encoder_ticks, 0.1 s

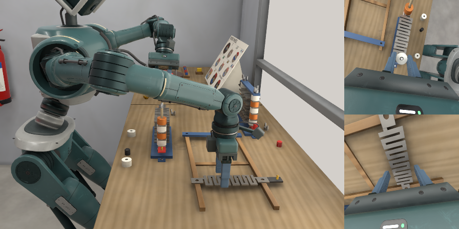R joints 108 56 -125 86 -78 71 24, 497 -377 30, 0 0 -100, 2 -100 0, 66. L joints 104 36 -90 122 -71 61 -5, 335 -6 179, -5 -50 -86, -100 0 6, 29. Torso joints 312. Base. Camera 338 -1173 490, 3 94 -34, 100 -2 1
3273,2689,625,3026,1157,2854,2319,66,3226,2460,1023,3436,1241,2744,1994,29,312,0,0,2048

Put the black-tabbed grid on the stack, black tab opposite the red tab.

3254,2684,625,3019,1153,2837,2319,26,3215,2459,1008,3447,1206,2729,2001,0,312,0,0,2048
